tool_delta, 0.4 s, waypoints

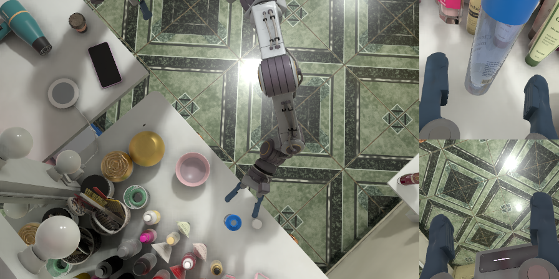R -183 1056 515, 0 100 0, -64 0 77, 72. L 92 1268 8, -47 34 -81, -86 0 50, 72. Base. Camera 1378, 0 99 15, 100 0 0

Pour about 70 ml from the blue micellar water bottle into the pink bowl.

R500500500 L523500428500500500500 B500500500
